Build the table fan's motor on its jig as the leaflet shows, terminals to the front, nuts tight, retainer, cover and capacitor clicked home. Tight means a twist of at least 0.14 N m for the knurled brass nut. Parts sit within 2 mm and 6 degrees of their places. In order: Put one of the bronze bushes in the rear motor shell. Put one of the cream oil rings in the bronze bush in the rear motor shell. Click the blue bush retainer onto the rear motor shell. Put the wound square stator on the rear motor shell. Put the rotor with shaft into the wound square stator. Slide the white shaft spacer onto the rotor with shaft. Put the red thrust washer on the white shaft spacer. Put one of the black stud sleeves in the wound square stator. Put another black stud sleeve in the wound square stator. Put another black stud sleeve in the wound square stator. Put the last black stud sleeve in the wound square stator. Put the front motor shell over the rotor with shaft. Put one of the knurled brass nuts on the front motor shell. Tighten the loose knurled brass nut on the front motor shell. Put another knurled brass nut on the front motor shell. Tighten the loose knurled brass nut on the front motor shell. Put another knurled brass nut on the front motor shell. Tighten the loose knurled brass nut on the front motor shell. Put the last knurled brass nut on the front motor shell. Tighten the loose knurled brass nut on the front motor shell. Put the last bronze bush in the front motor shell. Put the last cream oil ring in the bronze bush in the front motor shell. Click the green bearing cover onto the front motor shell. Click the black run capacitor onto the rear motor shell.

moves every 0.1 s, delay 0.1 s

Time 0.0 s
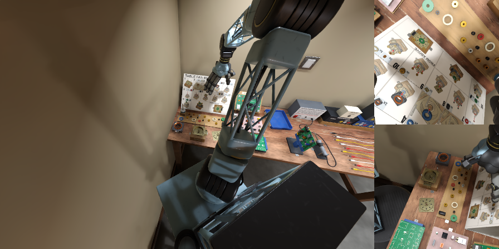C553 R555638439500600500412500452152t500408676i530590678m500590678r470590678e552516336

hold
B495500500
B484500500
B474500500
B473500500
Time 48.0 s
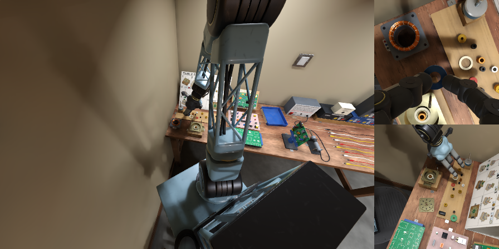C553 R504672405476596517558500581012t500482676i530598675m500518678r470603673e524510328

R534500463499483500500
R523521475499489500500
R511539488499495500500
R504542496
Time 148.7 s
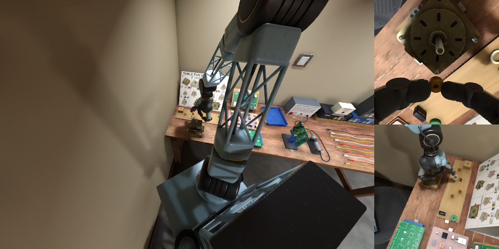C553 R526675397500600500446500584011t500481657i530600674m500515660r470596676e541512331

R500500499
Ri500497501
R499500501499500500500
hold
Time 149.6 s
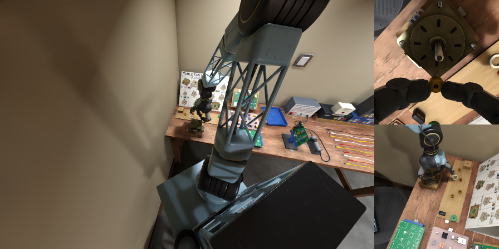C553 R526676396500600499446500584011t500481657i530595676m500515660r470595676e541512331

R500505500
R500506500
R500506500
R500506500
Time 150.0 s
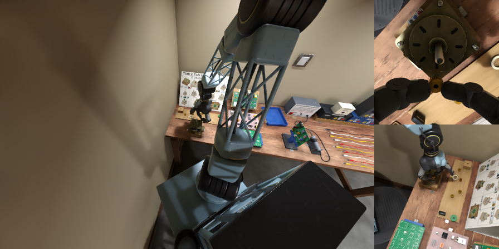C553 R526678396500600499446500584011t500481657i530595676m500515660r470595676e542513333

R500504500
R500500500
hold
hold
hold
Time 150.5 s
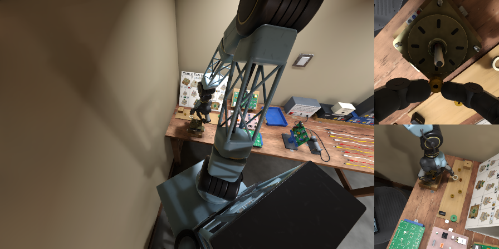C553 R526679396500600499446500584012t500480658i530595676m500516660r470595676e542514335

hold
hold
Rt500503499
Rt500501500m500498499
Rt500499500m500501500
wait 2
Rt500497500i500511494m500503500r500511494
Rt500498500i500520489m500503500r500519489
Ri500520488r500522486
Ri500515490r500518488
R496500496i500511491m500501500r500512491
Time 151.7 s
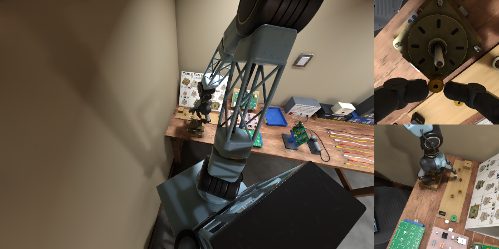C553 R526679396500600499446500584017t500479658i530613666m500519660r470614665e542514335

R490501491i500508494r500507494
R493502491i500506496r500504497
R502503495i500503497
R512503500i500501499r500501499
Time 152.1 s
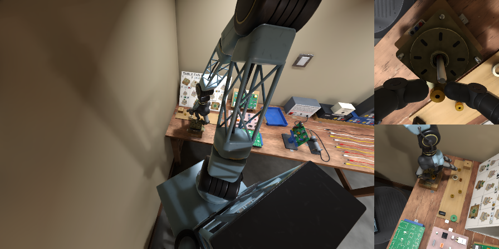C553 R524680394500600500446500584018t500478657i530624657m500519660r470624657e540513334

R516501504i500501499
R518501505i500505496
R520501504m500495499r500504496
R512501506i500502498m500493498r500505496
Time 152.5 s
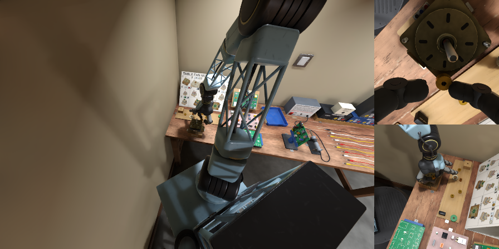C553 R529680395500600500446500584023t500478657i530624658m500525661r470620661e543514334

R499500512m500493498
R489500512m500498499r500504496
R485500505r500501499
R484500498m500501500
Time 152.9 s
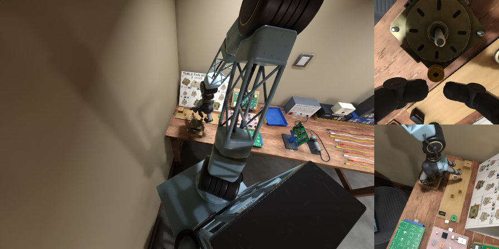C553 R529681399500600499446501584017t500478658i530625657m500518659r470624657e544515336

R483500494m500501501
R481500495
R480500497t500504499
R488501495t500506499
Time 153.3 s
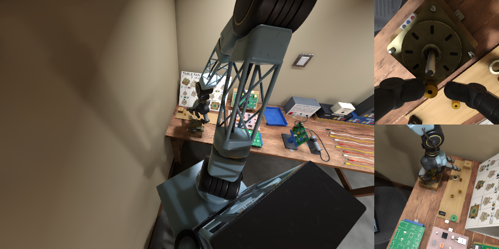C553 R522680397500600499446501584022t500474659i530625657m500519660r470625657e540514337

R500501489t500507498
R511500488t500503499
R515499494t500500499
R516500502t500499500
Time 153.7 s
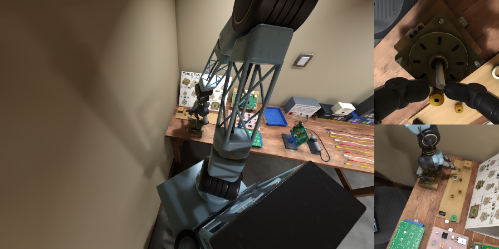C553 R523680393500600500446500584016t500480658i530625657m500519660r470625657e539513335

R516500506
R519501505
R520501503m500496498
R512501506m500494497
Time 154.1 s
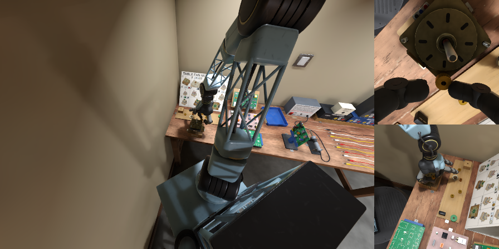C553 R530680395500600500446500584022t500479658i530625657m500524662r470625657e542514334

R499501512m500493497
R489500512m500498499
R485500505m500500501
R484499498m500501501
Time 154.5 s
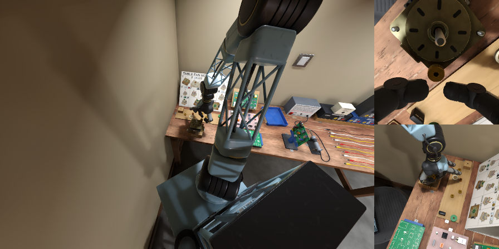C553 R529680399500600499446501584016t500479658i530625657m500518659r470625657e543515336

R484500494
R480501495
R479501497
R487501495t500505498
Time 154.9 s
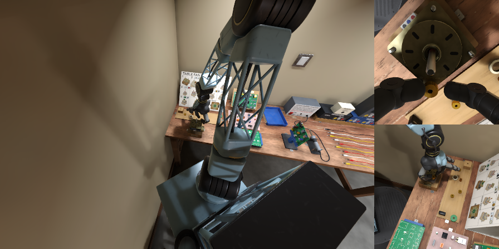C553 R522680397500600499446501584022t500474659i530625657m500519660r470625657e540514337

R500501488t500506498
R511500487t500503499
R515499495t500501500e510499495
R516500503t500499500e512501499
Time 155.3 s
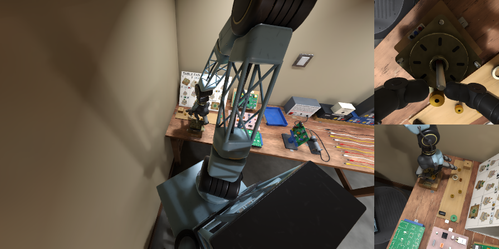C553 R523680393500600500446500584017t500479657i530625657m500519660r470625657e539513334

R517500506500500500500
R519501505t500499500
R520501503
R515501500m500494498
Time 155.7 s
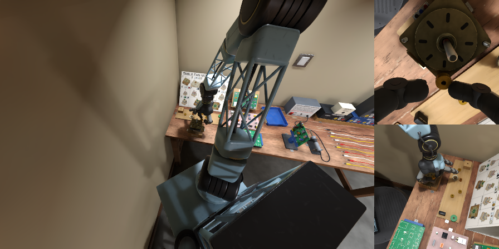C553 R530680395500600500446500584023t500478657i530625657m500524662r470625657e543514334

Rm500493498
Rm500498499
hold
Rm500501500
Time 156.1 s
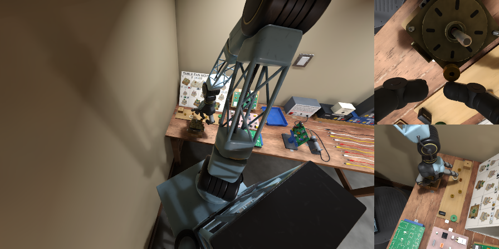C553 R532680395500600500446500584017t500478658i530625657m500518660r470625657e544514334

R497500506
R492500513
R488500512
R486500505
R484500498
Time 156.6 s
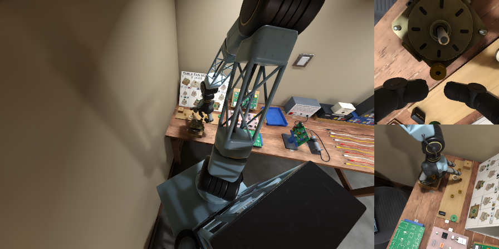C553 R529680399500600499446500584017t500478658i530625657m500519660r470625657e543515336

R483500494
R481501495
R480501497t500504499
R488501494t500506499
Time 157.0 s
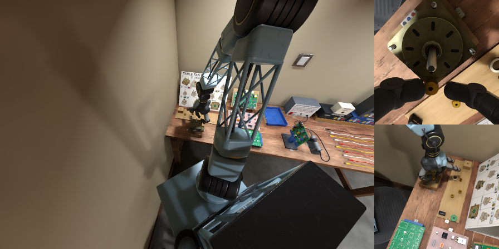C553 R523680397500600499446501584022t500474659i530625657m500519660r470625657e540514336

R500501488t500507498
R511500488t500503499
R515500495t500500501
R516500503t500499500
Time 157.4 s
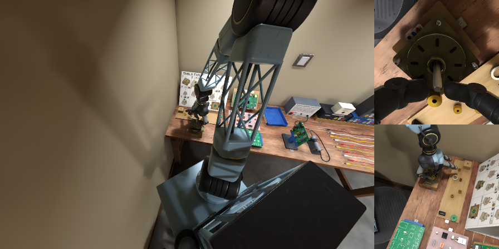C553 R522680393500600500446500584016t500479657i530625657m500519660r470625657e539513334

R516500506t500499500
R519500505
R520501503m500496499
R512501506m500494498
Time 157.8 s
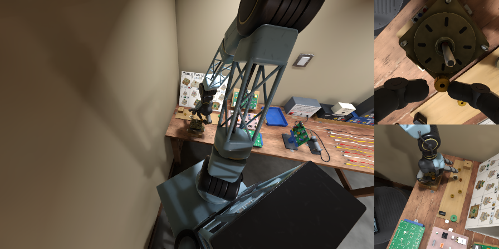C553 R528680395500600500445500584022t500479658i530625657m500524661r470625657e542514334

R499501512m500493498
R489500512m500498499
R485500505
R484500497m500501500
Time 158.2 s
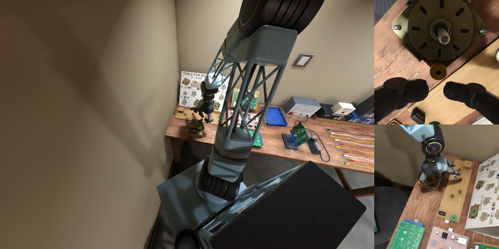C553 R530680399500600499446500584016t500478658i530625657m500518660r470625657e543515336

R483500494
R480500495
R480501497
R488502494t500506499
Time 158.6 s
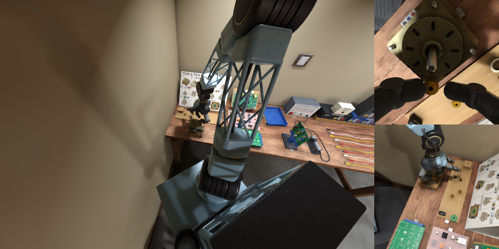C553 R523680397500600499446501584021t500474659i530625657m500519660r470625657e540514336

R500501488t500507498
R511499488t500503499
R515499495t500499500
R516501503t500499500
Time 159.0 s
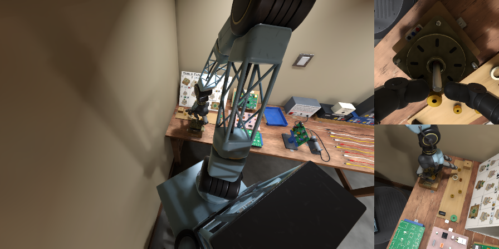C553 R522680393500600500446500584016t500480658i530625657m500519660r470625657e539513334

R516500506e512502502
R519500505m500498500
R520501503
R511502506m500494499
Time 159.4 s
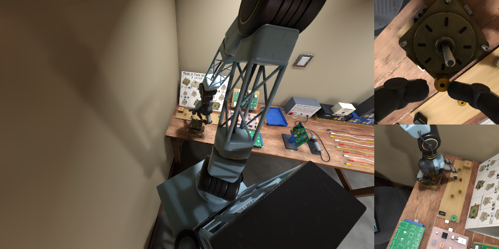C553 R528680395500600500446500584022t500479658i530625657m500524661r470625657e543514334

R499501512m500493498
R489500512m500497499
R485500505m500500499
R484499498m500501500
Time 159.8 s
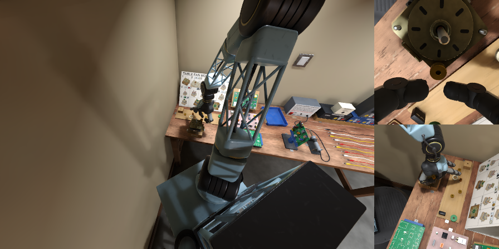C553 R529681399500600499446500584016t500479658i530625657m500518660r470625657e544515336

R484499494
R481501495
R479501497
R487501494t500505498
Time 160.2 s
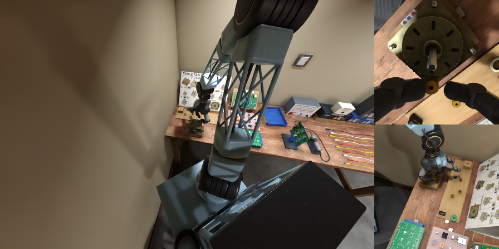C553 R523680397500600499446501584021t500474659i530625657m500519660r470625657e540514336

R499501489t500507498
R507500487t500503499
Rt500501500
Rt500499500
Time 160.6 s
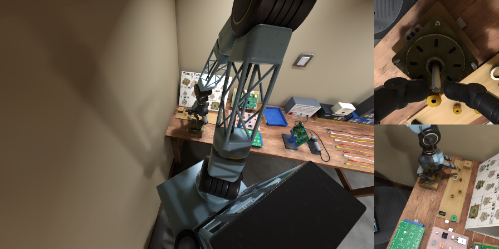C553 R521680393500600500446500584016t500479657i530625657m500519660r470625657e539513334

hold
Rt500499500
R504500500
R511500501
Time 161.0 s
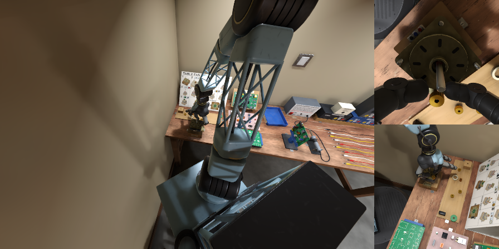C553 R522680393500600500446500584017t500479658i530625657m500519660r470625657e539513334

R516500503
R517500506
R519501506
R520501503
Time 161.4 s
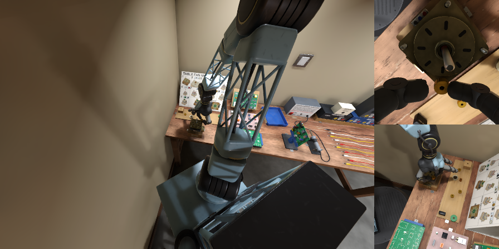C553 R528680395500600500445500584022t500478658i530625657m500523661r470625657e542513334

R512501505m500494498
R499500512m500493498
R489500512m500498499
R485500505m500501500
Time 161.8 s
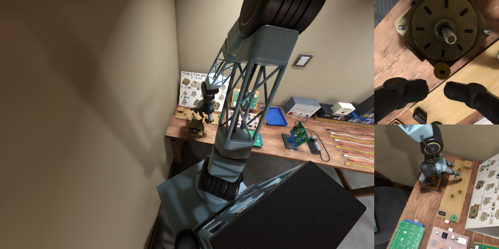C553 R530680399500600500446500584017t500478658i530625657m500518660r470625657e544515336

R484500497
R484500494
R481500495
R480500497t500504499
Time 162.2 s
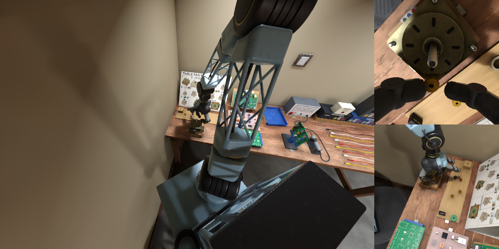C553 R524680397500600499446501584021t500475659i530625657m500519660r470625657e541515337

R487501494
R500501488t500507498
R511500488t500503499
R515499495t500501500
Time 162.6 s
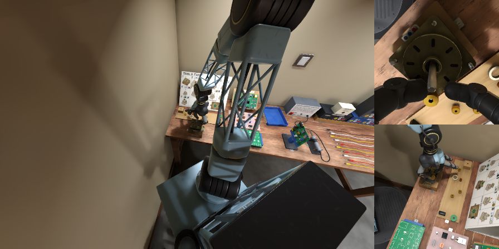C553 R521680394500600500446500584017t500479658i530625657m500520660r470625657e538514335

R516500503t500499500
R516500506
R519501505m500498500
R519501503m500496499
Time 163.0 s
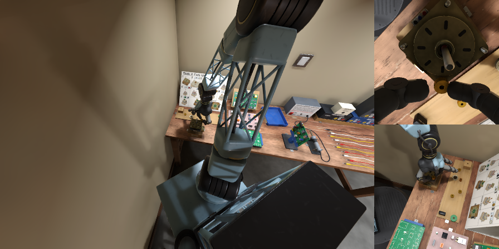C553 R528680395500600500446500584021t500479658i530625657m500523661r470625657e541513334

R512501506m500494499e509503504
R499501512m500493498
R489500512m500498499
R485500505m500501500
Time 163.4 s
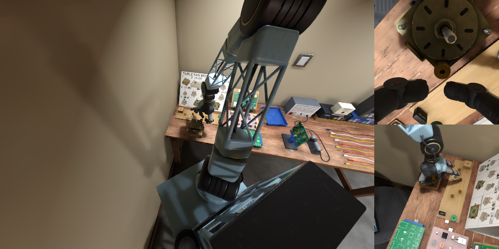C553 R530681399500600500446500584017t500478657i530625657m500518660r470625657e544515336

R484499497
R484500494
R481500495
R480501497t500504499
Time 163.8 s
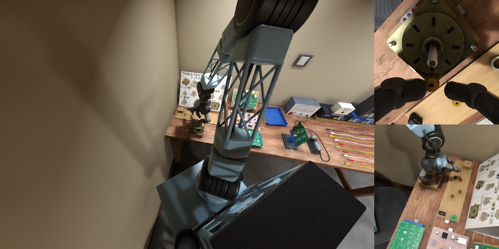C553 R524680397500600499446501584021t500475659i530625657m500519660r470625657e541515337

R487501494
R499500488t500507497
R510498490500496500500t500502499
R512497500500489500500
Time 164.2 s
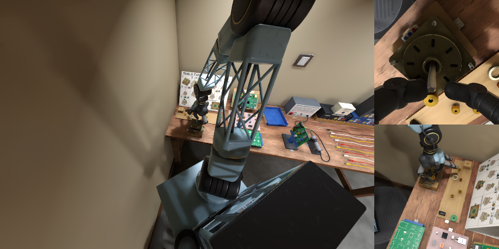C553 R521680394500600500445500584017t500479657i530625657m500520660r470625657e539514335

R509499507500481500500
R507500506500475500500
R505500503500473500500
R504501502500475500500
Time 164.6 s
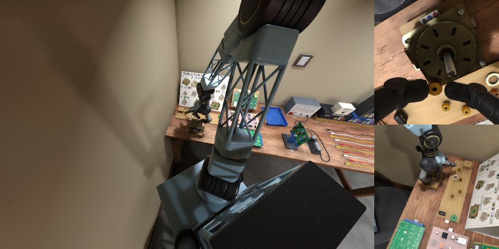C553 R525680396500600500423500564017t500479658i530625657m500520660r470625657e543514335

R502501501500484500500
R501500501
R500500500500499500500
R500500500
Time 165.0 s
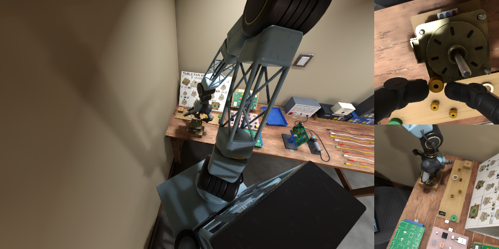C553 R526680396500600500412500548017t500479658i530625657m500520660r470625657e546515335

Rm500499500
Rt500503500m500496500
Rt500504500m500495500
Rt500504500m500495500
Rt500504500m500495500
